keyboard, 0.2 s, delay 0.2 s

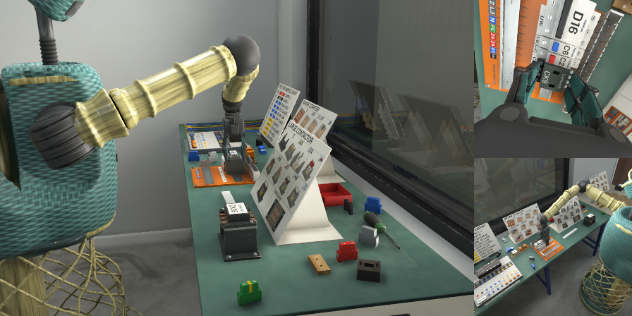R -26 471 1737, 0 100 0, 99 0 14, 57. Base. Camera 565, -1 27 96, 100 3 0

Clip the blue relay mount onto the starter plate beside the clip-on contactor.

> d14 r31 s12 q9
